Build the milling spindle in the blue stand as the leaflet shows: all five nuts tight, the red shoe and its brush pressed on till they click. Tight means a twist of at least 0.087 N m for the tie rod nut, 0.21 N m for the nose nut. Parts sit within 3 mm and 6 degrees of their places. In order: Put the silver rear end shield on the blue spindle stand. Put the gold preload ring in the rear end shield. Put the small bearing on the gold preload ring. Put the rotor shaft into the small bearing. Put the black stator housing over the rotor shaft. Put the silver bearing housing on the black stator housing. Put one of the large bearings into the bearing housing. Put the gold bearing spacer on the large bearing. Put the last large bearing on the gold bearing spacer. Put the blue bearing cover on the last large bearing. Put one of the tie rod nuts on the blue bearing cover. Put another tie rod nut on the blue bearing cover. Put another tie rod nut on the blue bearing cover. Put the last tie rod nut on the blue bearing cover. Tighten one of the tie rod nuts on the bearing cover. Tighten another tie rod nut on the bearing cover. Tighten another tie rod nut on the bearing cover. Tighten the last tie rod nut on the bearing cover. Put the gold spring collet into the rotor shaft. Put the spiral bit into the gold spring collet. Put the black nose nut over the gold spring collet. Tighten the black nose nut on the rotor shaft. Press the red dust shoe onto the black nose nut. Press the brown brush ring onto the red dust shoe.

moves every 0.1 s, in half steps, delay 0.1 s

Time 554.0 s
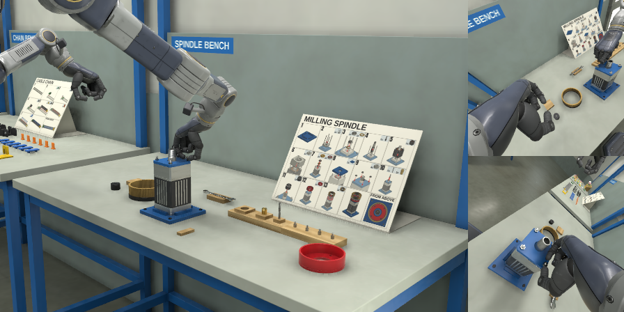C513 R469594641500600499423500564006t518532606i518563607m507543574r490540566l479540559e474525554 L386559693518594471414501449009t518470606i518436608m506457574r490460566l479461559e318542635

R500498496500502500500t500502500i500498500
R502500495500520500500t500505500i500496501e506502483
R502502495500540500500i500496500
R500500496500532500500i501495500
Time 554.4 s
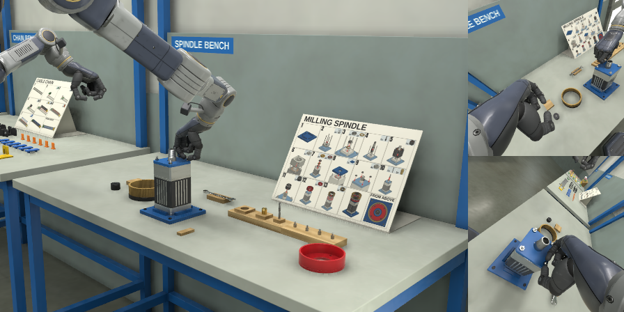C513 R469594641500600499433500574001t518535606i518560608m507543574r490540566l478539560e475526550 L386558693518594471414501449009t518470606i518436608m506457574r490460566l479461559e318542635

R499498496500514500500t500497500i500497500
Rt500500498i500497498
Rt501504496i501494496m500500497r500500497l501501498
Rt501509495i502491494
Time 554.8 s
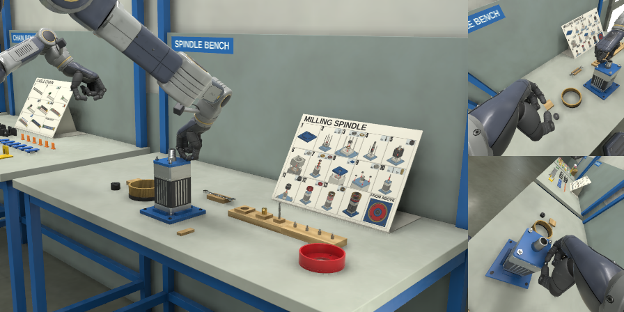C513 R469594641499600499438500578001t518535606i518558608m507543574r490540566l478539560e475527548 L386558693518594471414501449009t518470606i518436608m506457574r490460566l479461559e318542635

Rt501507497m500500497r500500497l501501497
R499498496502502499500t501508497i502491496m500500497r500500497l501500497
R500500494500528500500m500500497r500500497
R502500493499560498500t501509496m500500497r500500497l500500498
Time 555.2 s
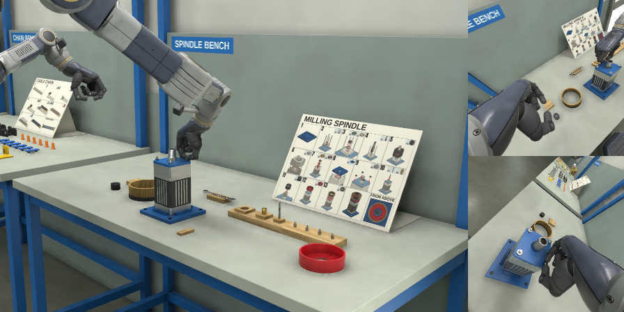C513 R469594641500600499445500583000t517536605i519557607m507543569r490540561l479540555e475528546 L386558693518594471414501449009t518470606i518436608m506457574r490460566l479461559e318542635

R499500492499574498500i501490495m500500497r500500497l500500498e487532449
R499500492500578500500e474538459
R498502494500580500500m500500497r500501497l500501498e466540472
R498502494500580500500
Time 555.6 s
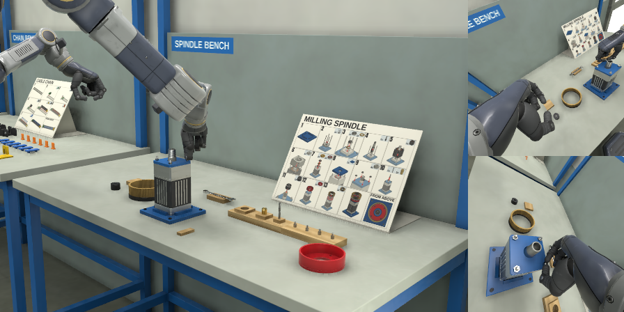C513 R469594640500600499499501600000t517536605i518557608m507543566r491540558l479540553e470535537 L386558693518594471414501449009t518470606i518436608m506457574r490460566l479461559e318542635

R498500494502582499500
R498500494500584500500m500501498r499501499l500501499
R498500494499572498500t501505498i501494497m500501499r500501500
R499500496499542498500t500501500i500499500m500500501r500500501l500500501
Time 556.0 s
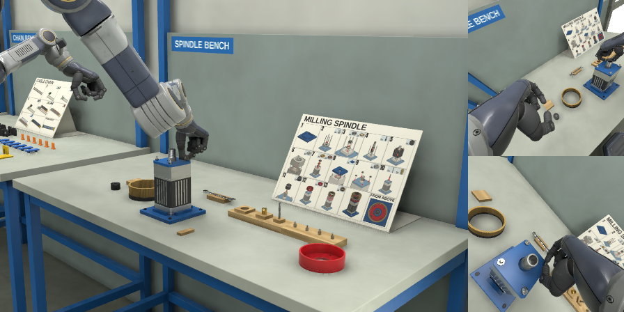C513 R469594640499600499550501587000t517536606i518557608m507544563r490541557l478541552e462542537 L386558693518594471414501449009t518470606i518436608m506457574r490460566l479461559e318542635

R499500496500516500500t500499500i500501500r500499501l500499501
R499500496500500500500t500497501i500503500r500499500
R500500496500484500500t500495500i499504499e513492495
R501498497500462500500
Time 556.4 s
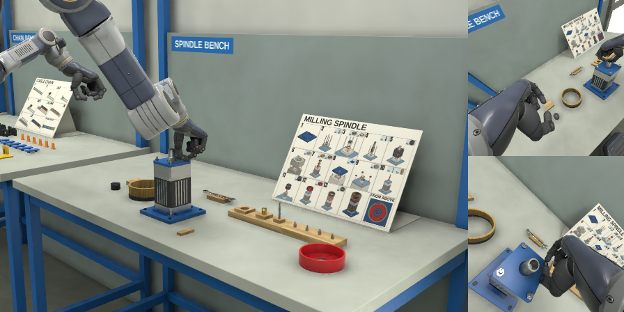C513 R469594640499600499556501583003t517534606i518560608m507543565r490541557l478540553e460543538 L386558693518594471414501449009t518470606i518436608m506457574r490460566l479461559e318542635

R501498497500440500500t500499500i499503500
R499500498500424500500t501500500i500502500m500500504r500500503l501499502
R502498499501418502500t501504500i501495500m499500510r500500509l501499507
R502498499501418502500t501504500i501495500
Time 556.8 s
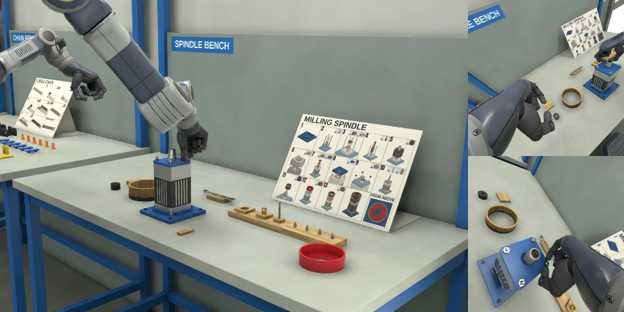C513 R469594640500600498507502600005t517533606i518562608m506543569r491540561l479539555e469537537 L386558693518594471414501449009t518470606i518436608m506457574r490460566l479461559e318542635

R502498499503420501500i500495500
R500498500503418501500t500502501i499500500
R497498499501418502500
R496496500501442502500t500502500i500501500
